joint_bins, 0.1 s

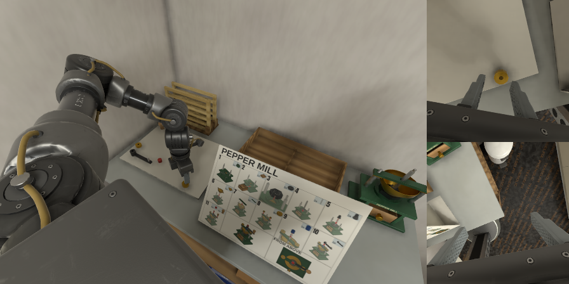R joints 129 42 -126 101 -77 26 143, 516 -366 1165, 0 0 -100, 0 -100 0, 110. L joints 91 67 -123 116 -61 -13 114, 376 448 889, 0 0 -100, -36 -93 0, 44. Torso joints 819. Base. Head 42 44. Camera 111 55 1519, 53 48 -70, 67 -74 0

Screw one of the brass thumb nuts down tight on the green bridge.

128 128 128 128 128 128 128 255 128 128 128 129 128 128 129 102 127 128 128 128 128 128
